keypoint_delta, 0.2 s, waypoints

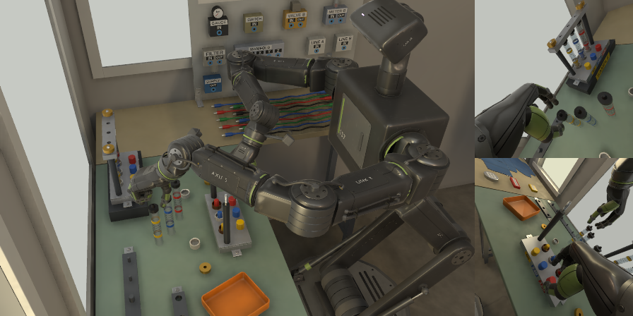R 9 866 932, 0 100 -4, -69 -3 -72, 22, tips 15 20 124, 15 71 125, 6 43 74, -10 41 66, -21 39 59. L -214 794 817, -3 100 1, 96 3 -28, 39, tips 15 -20 124, 24 -74 125, 7 -74 125, -10 -40 64, -22 -39 56. Base. Camera 959, 0 63 78, 100 0 0

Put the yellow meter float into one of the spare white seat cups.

R485504470498500494506500498t501500500i499502501m500500501r500500500l500500501 L520479489499500500499500501t500501500i500500500m500501500r500500501l500500502 B500500500
